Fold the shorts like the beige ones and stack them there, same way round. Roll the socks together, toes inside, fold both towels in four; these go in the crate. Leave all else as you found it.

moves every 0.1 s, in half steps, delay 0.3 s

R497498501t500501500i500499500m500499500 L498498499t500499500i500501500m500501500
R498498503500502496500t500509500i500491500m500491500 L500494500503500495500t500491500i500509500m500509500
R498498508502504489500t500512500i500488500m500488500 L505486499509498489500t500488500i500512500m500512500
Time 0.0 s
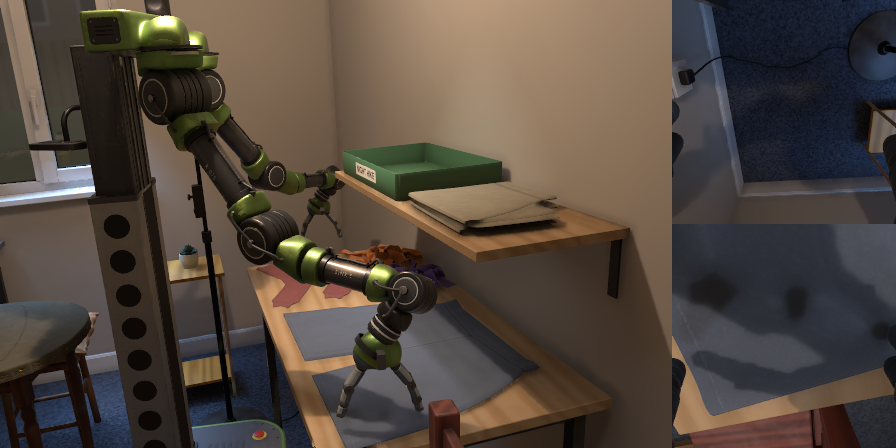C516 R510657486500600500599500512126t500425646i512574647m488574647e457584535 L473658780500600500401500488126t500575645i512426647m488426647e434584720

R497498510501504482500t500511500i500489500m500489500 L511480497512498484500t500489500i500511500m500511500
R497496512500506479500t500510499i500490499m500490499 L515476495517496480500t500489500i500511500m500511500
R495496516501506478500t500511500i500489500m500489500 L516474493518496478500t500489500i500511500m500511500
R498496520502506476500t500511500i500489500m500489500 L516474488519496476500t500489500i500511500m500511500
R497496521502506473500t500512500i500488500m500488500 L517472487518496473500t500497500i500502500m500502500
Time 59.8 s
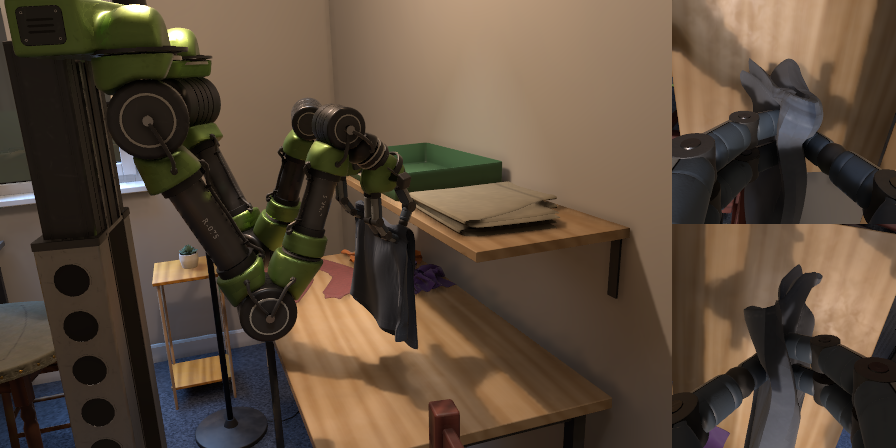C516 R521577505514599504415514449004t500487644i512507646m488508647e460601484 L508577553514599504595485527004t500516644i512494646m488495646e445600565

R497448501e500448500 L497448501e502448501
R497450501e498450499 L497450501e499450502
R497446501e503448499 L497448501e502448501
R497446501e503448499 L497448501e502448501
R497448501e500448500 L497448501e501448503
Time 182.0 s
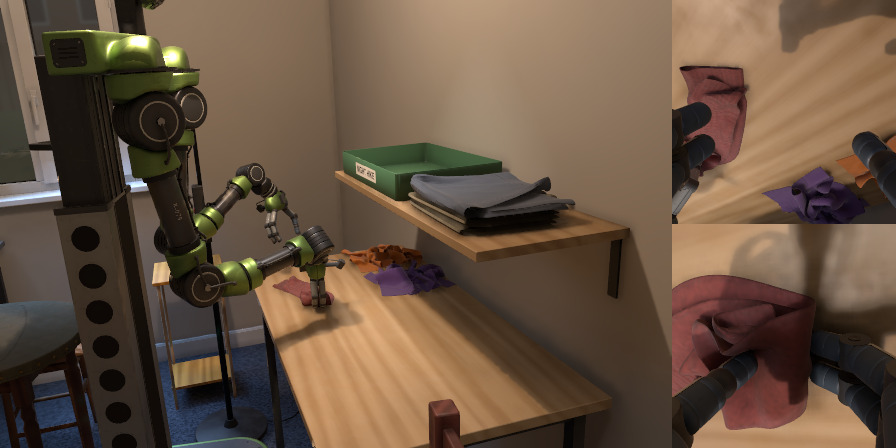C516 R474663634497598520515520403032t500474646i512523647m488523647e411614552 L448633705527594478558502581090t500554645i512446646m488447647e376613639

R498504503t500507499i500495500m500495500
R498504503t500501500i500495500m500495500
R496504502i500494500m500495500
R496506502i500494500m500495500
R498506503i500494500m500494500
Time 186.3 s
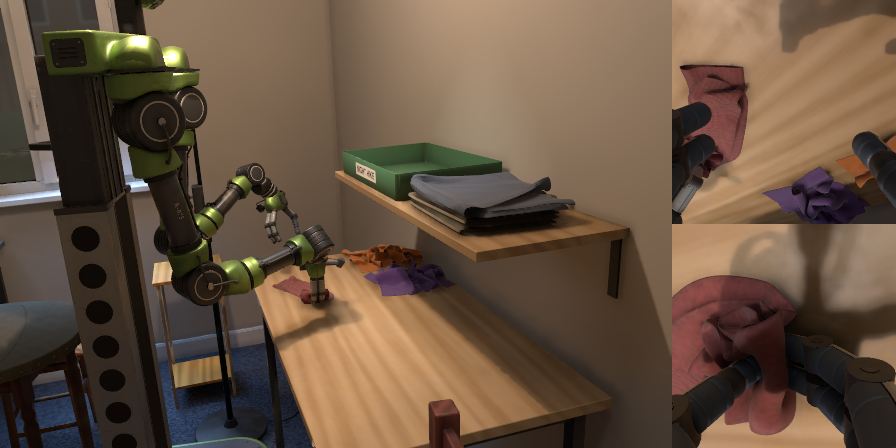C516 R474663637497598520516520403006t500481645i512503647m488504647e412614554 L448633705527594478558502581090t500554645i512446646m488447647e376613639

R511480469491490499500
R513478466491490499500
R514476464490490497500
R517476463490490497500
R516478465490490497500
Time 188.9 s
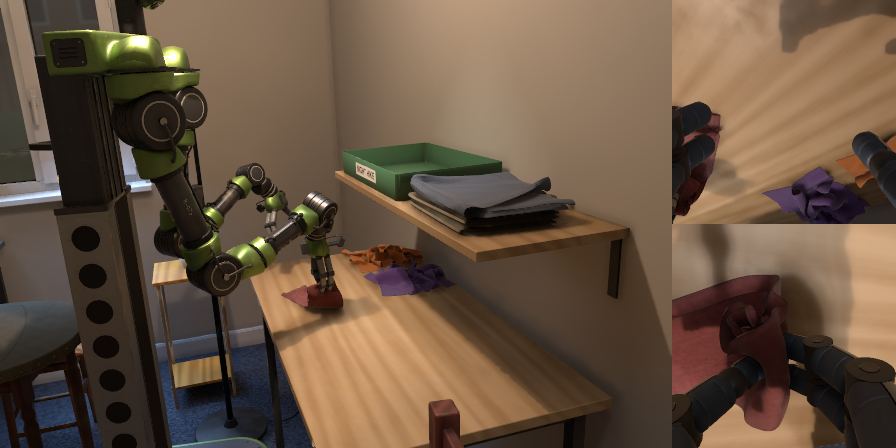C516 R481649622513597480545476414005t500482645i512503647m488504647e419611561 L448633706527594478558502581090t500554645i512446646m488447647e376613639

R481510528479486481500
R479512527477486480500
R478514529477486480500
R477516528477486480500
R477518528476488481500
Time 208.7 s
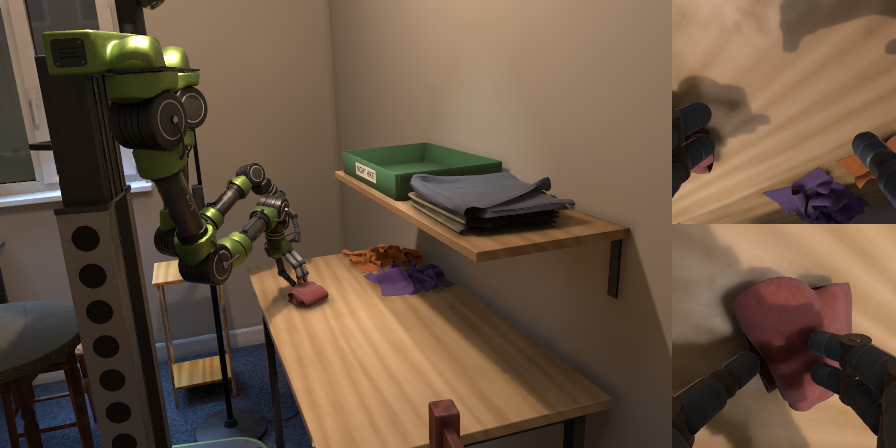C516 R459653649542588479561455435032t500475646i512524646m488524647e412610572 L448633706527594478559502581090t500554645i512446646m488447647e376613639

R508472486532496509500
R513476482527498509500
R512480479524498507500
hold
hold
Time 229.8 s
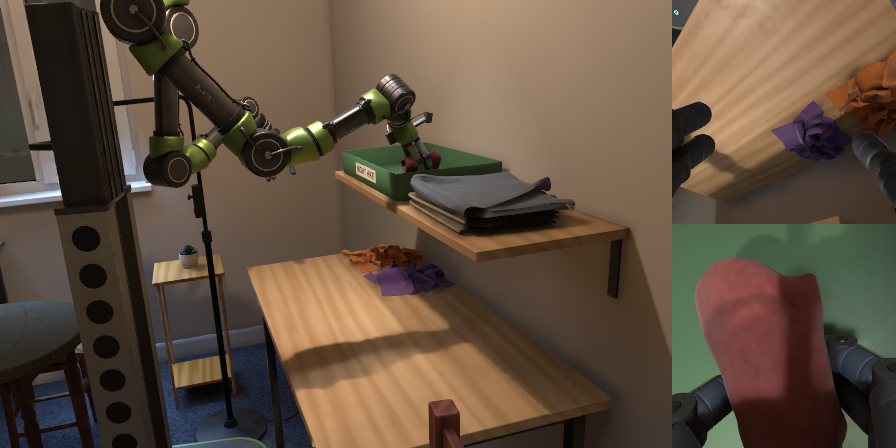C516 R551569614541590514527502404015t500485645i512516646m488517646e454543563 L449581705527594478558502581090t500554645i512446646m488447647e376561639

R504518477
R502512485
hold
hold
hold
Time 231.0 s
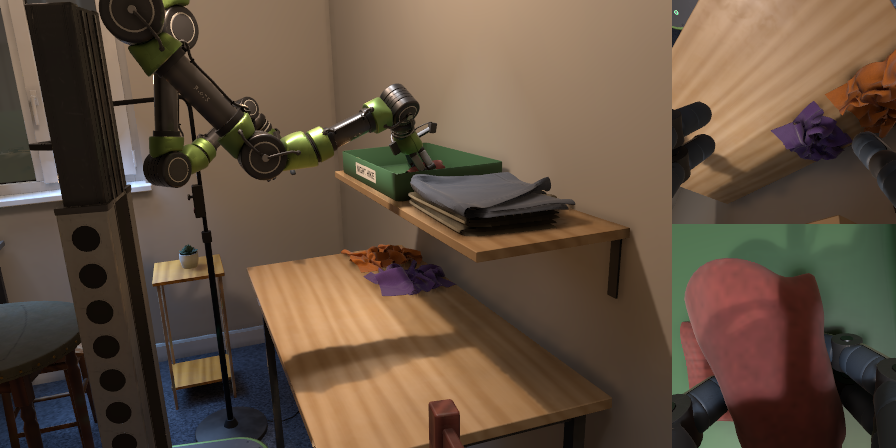C516 R553574608542590512527500404030t500477646i512523648m488524647e454544560 L449581706527594478558502581090t500554645i512446646m488447647e376561639

R496498502
hold
hold
R497498501
hold
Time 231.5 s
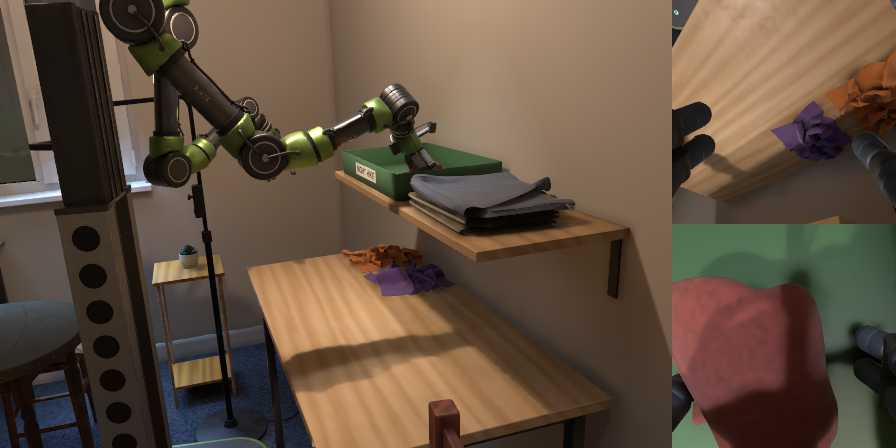C516 R552574609542590512527500404091t500445646i512553647m488554646e454544560 L449581706527594478559502581090t500554645i512446646m488447647e376561639

R496498502
hold
R496498502
hold
R496500502
hold
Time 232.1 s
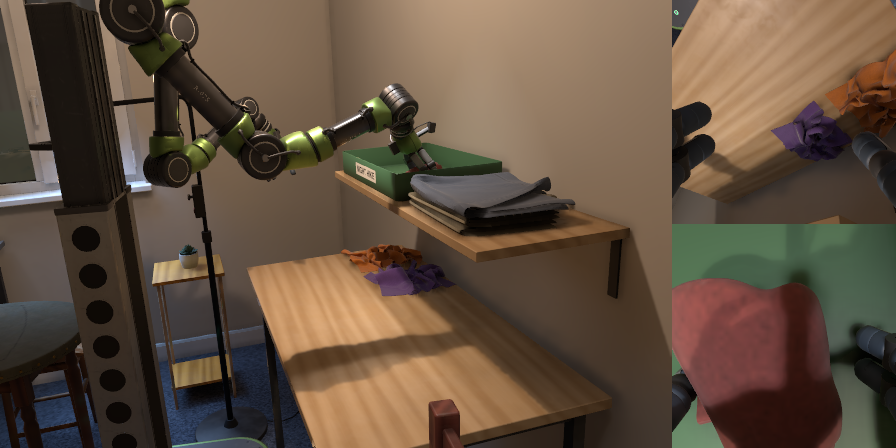C516 R552574610542590512527500404092t500445646i512554647m488554646e454544561 L449581705527594478558502581090t500554645i512446646m488447647e376561639

R497498501
R497498501
hold
R496498502
hold
R497498501
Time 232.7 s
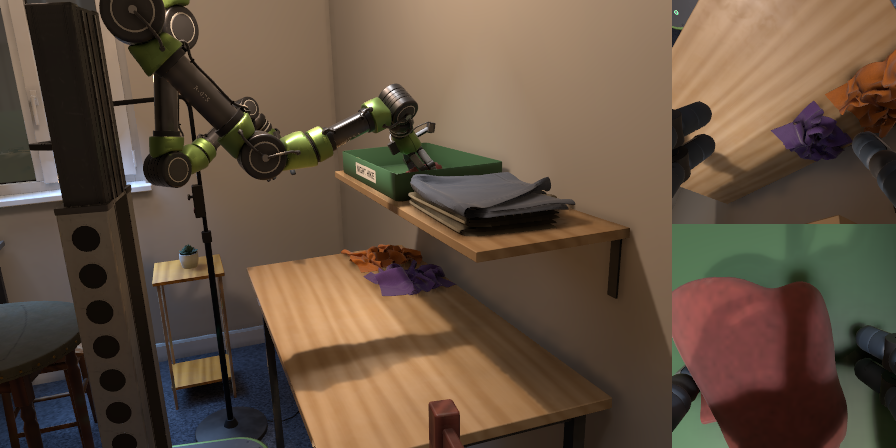C516 R552574610542590512527500404092t500445646i512554647m488554646e453544561 L449581706527594478558502581090t500554645i512446646m488447647e376561639

hold
hold
R495484497501500498500
R490470497
R487456495500500496500
R482448494501500494500
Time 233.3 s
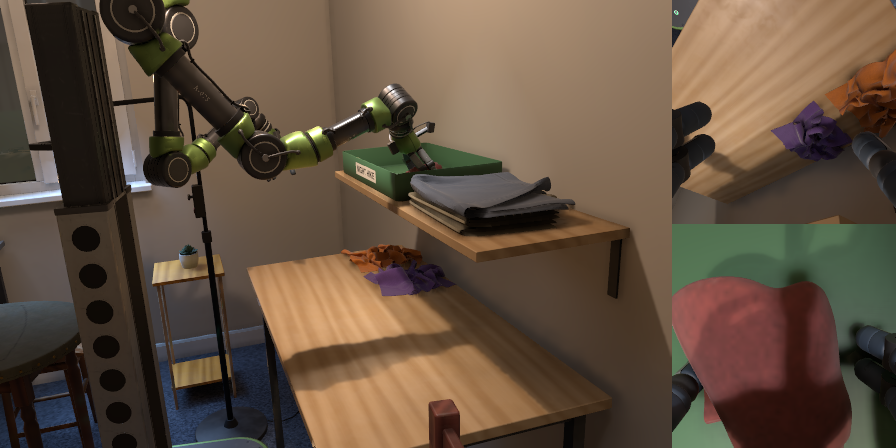C516 R552574611542590512527500404092t500445646i512554647m488554646e453544561 L449581706527594478558502581090t500554645i512446646m488447647e376561639

R479442492502500492500
R476438493503500490500
R476436493503500490500
R474436494503500488500
R474438494503500488500
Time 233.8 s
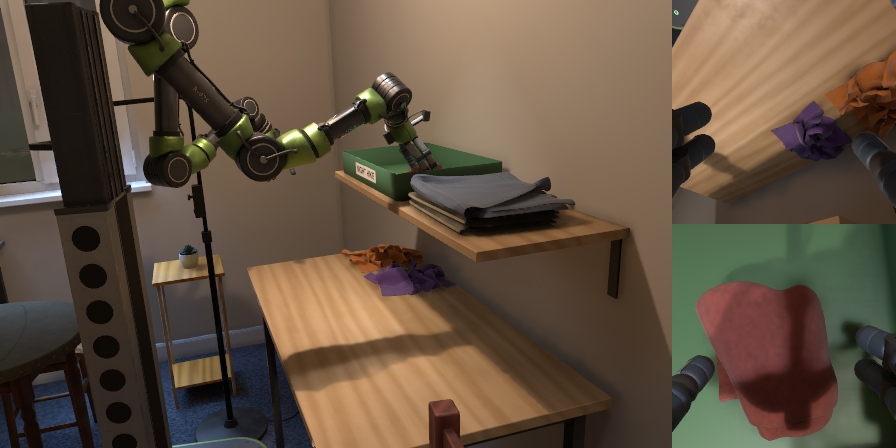C516 R549565610545589513527500404092t500445646i512554647m488554646e452545561 L449581706527594478559502581090t500554645i512446646m488447647e376561639

R473442496503500488500
R476448498504500489500
R478458499503500490500
R485474498
R492486498
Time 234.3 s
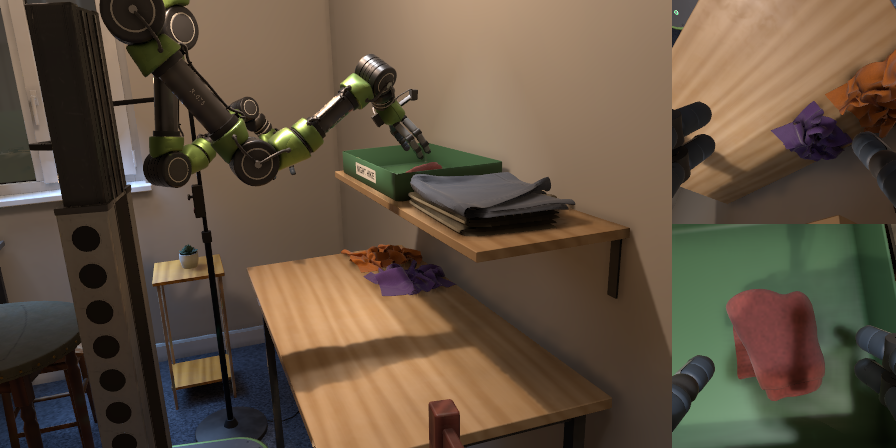C516 R545552609552584515527500404092t500445646i512554647m488554646e449547560 L449581705527594478559502581090t500554645i512446646m488447647e376561639

hold
hold
hold
hold
R477498496502504501500t500508500i500492500m500491500
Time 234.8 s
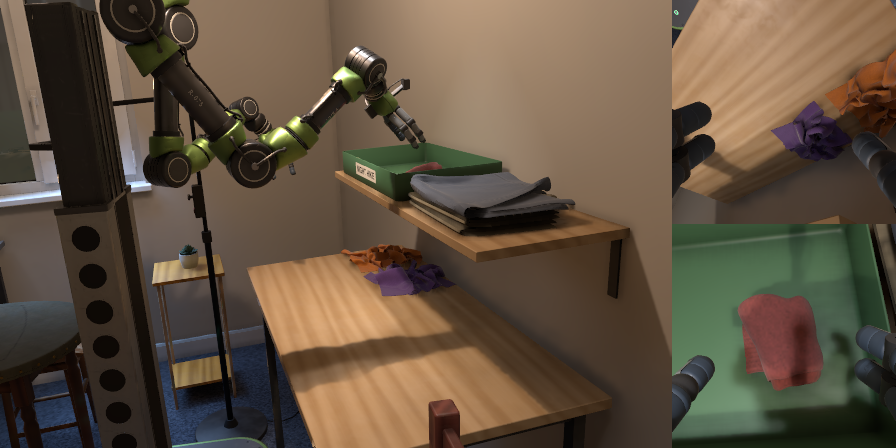C516 R542546609556582516527500404092t500445646i512554647m488554646e447548560 L449581706527594478558502581090t500554645i512446646m488447647e376561639

R459500495502506504500t500512500i500488500m500487500
R440502495504508505500t500512500i500488500m500487500
R433502496506510506500t500512500i500488500m500488500
R428504497507512508500t500512500i500488500m500488500
R427506499507512508500t500512500i500488500m500488500
R426510501507514508500t500512500i500488500m500489500
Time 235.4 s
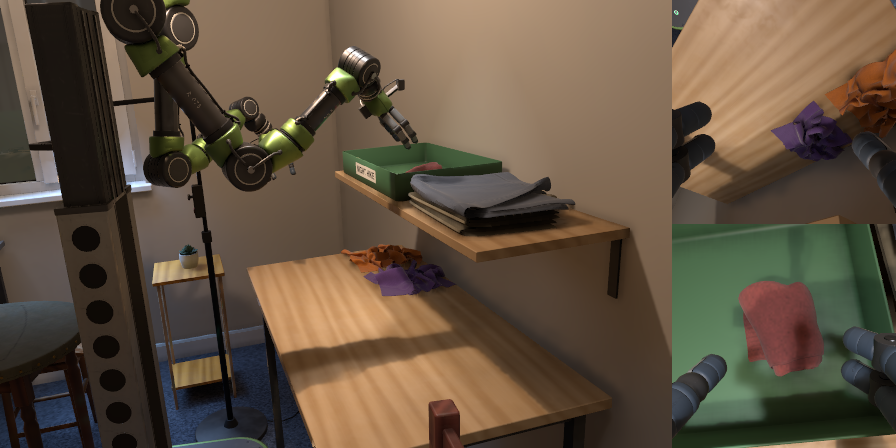C516 R537547609555582515524502403072t500455646i512544647m488543646e444550559 L449581706527594478559502581090t500554645i512446646m488447647e376561639

R424514504507514508500t500503500i500497500m500498500
R422518508507516511500t500503500i500497500m500498500
R421524509508520514500t500503500i500498500m500498500
R418532514508522514500t500507498i500495499m500495499
R417544519509522517500t500502500i500499500m500499500
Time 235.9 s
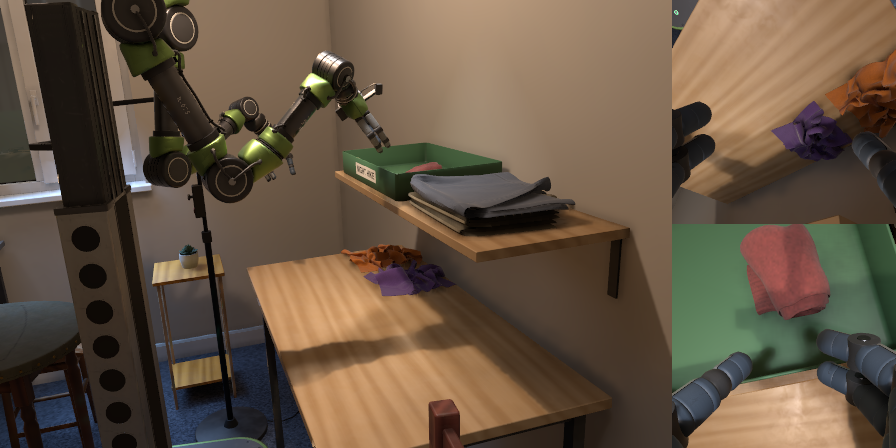C516 R521548609551585514515508401041t500471646i512529647m488529647e433556557 L449581705527594478558502581090t500554645i512446646m488447647e376561639

R420554523509522517500t500504499i500496499m500497499
R425560526509524517500t500498500i500499500m500499500
R437564526507524516500t500499500
R448566525508522514500m500500501
R462568526505520515500
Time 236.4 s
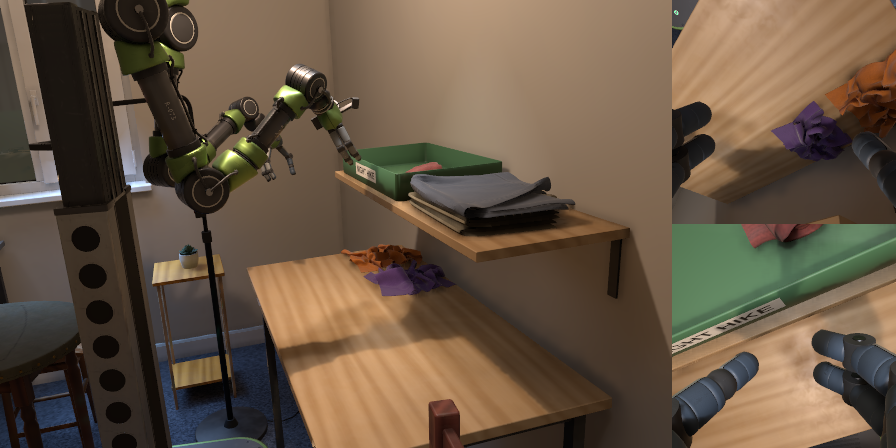C516 R504556612544589512498514401035t500475645i512526646m488526646e419560554 L449581706527594478558502581090t500554645i512446646m488447647e376561639

R472568525505520515500
R480568523503520515500
R482568522503518515500
R484566519504516514500
R485564517502514513500
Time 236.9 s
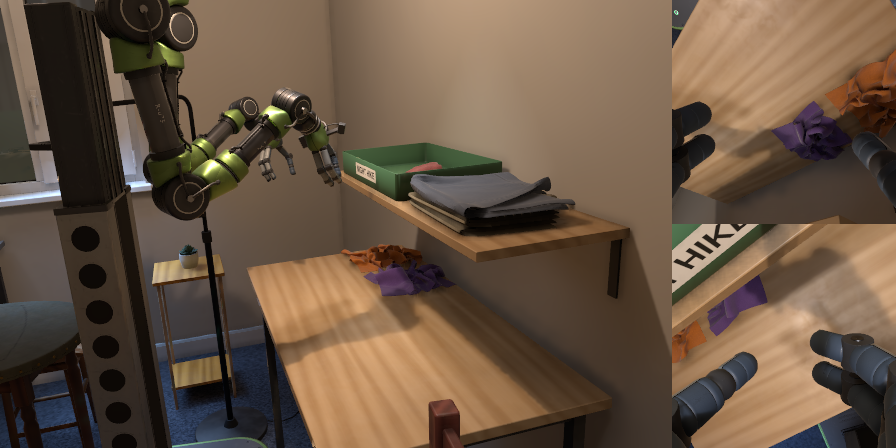C516 R493571618535593509480517404035t500474645i512525646m488526647e409562550 L449581706527594478558502581090t500554645i512446646m488447647e376561639

R487560514503514511500
R491554511501512510500
R496536507
R498518503501504503500
hold
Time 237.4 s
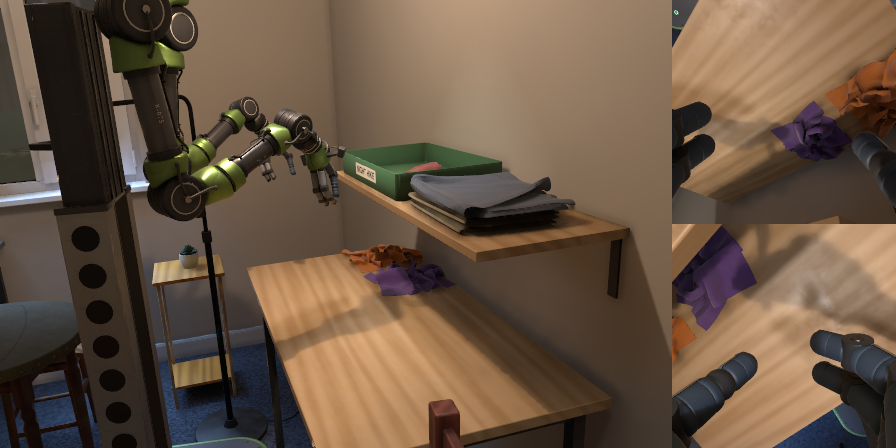C516 R490585622526596507466516407035t500474645i512525646m488526647e407562549 L449581706527594478559502581090t500554645i512446646m488447647e376561639

hold
hold
hold
R497504498 L497504498
R498514499e500514500 L498514499e502516501
R498528499e502530501 L498528499e502530501
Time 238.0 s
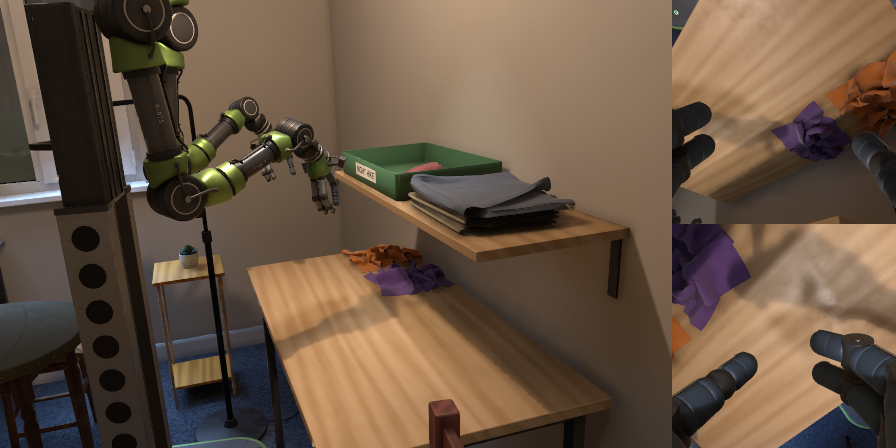C516 R490590624524597507462516409035t500474645i512525646m488526647e407562550 L449581706527594478559502581090t500554645i512446646m488447647e376561639

R498540499e502544501 L498540499e502546504
R499550497e500550500 L498550499e500550500
R499560497e498552499 L497560498e498552496
R497562498e498554499 L497562498e498552496
R497556498e500554500 L497558498e498554499
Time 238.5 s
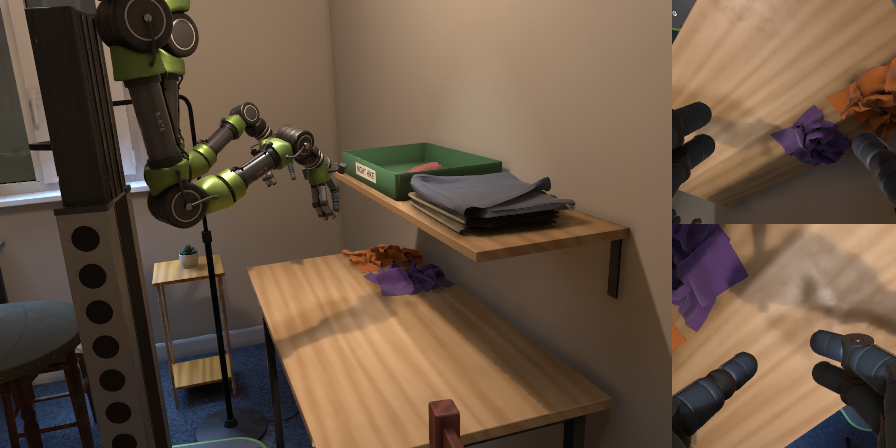C516 R490596624524597507462516409035t500474645i512525646m488526647e407566549 L449586706527594478559502581090t500554645i512446646m488447647e376565639

R497554498e500554500 L498556499e500554500
R498550499e502554501 L498550499e502554501
R498552499e502554501 L498550499e502554501
R498552499e502554501 L498550499e502554501
R498554499e500554500 L498554499e500554500
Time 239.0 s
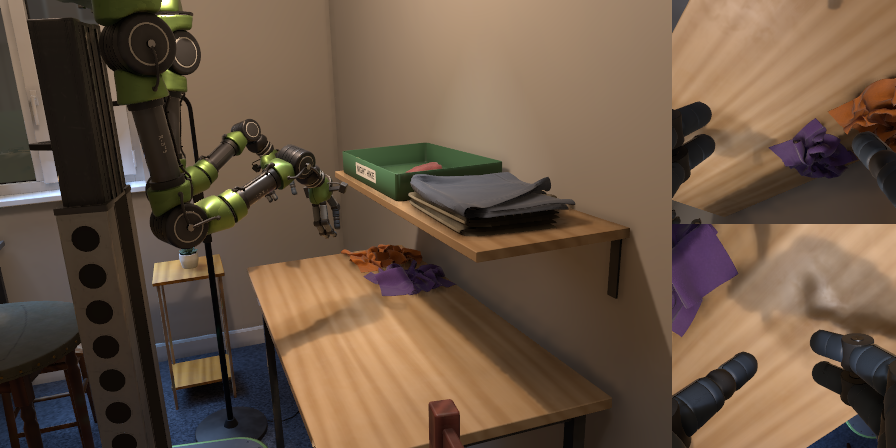C516 R490609623524597507462516409035t500474645i512525646m488526647e407578549 L448599706527594478558502581090t500554645i512446646m488447647e375577639

R498554499e500554500 L498554499e500554500
R498554499e500554500 L498554499e500554500
R498552499e502554501 L498552499e500554500
R498550499e502554501 L499550497e502554501
R498552499e502554501 L499552497e502554501
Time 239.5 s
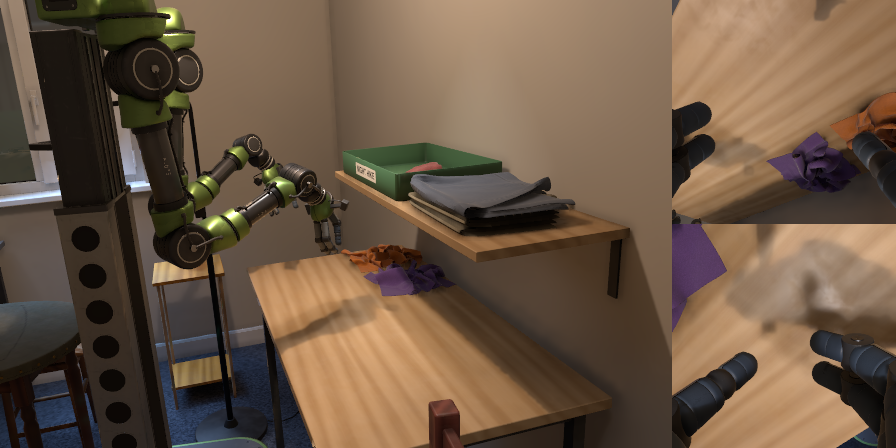C516 R490620624524597507462516409035t500474645i512525646m488526647e407589549 L448611706527594478559502581090t500554645i512446646m488447647e375588639

R499552497e500554500 L498552499e502554501
R499550497e500554500 L498550499e502554501
R499550497e500554500 L497550498e502554501
R498550499e502554501 L497550498e502554501
R498546499e502554501 L498546499e502554504
